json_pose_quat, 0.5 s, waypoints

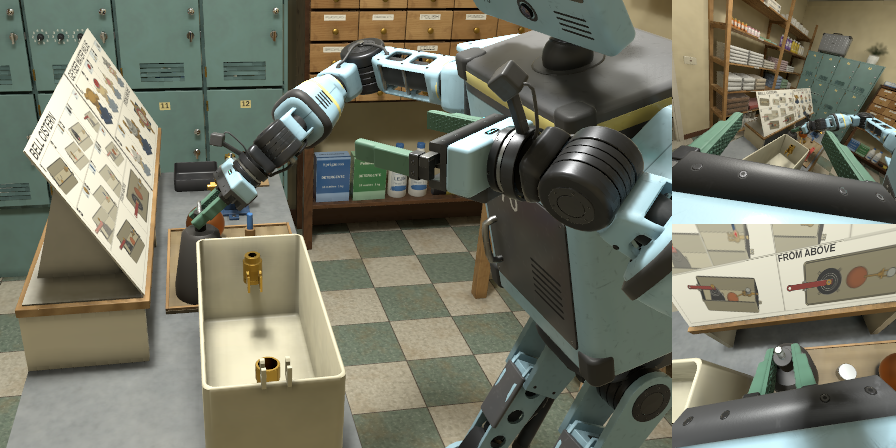R 559 -370 170, 75 2 -66, 3 -100 0, 22. L 398 228 534, 51 -86 -7, -86 -51 4, 110. Base. Camera 685 921 798, -27 -86 -44, -96 28 3
{"right": {"position": [0.559, -0.370, 0.170], "rotation": [0.004, -0.911, -0.013, -0.413], "gripper": 0.022}, "left": {"position": [0.398, 0.228, 0.534], "rotation": [0.349, 0.642, -0.352, 0.585], "gripper": 0.110}, "base": [0.000, 0.000, 0.000]}

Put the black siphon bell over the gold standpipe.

{"right": {"position": [0.558, -0.370, 0.228], "gripper": 0.010}}
